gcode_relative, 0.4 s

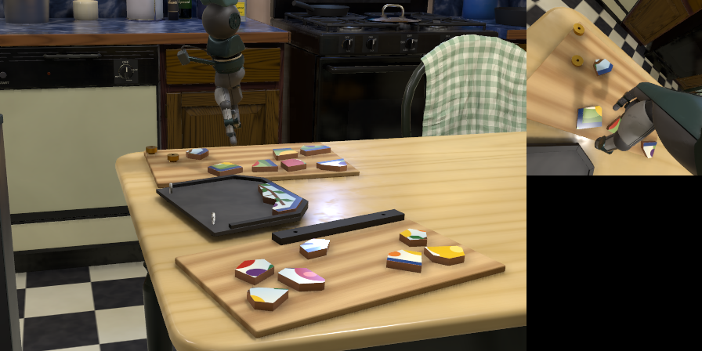R 357 333 833, 14 -45 -88, 6 89 -45, 42, tips 15 8 125, 15 86 125, 6 44 74. Base. Camera 409 -1138 1198, 1 96 -29, 100 0 2

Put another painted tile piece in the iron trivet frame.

G91 G1 X-28.0 Y37.0 Z0.5 A13.6 B3.7 C-22.7 S41.6
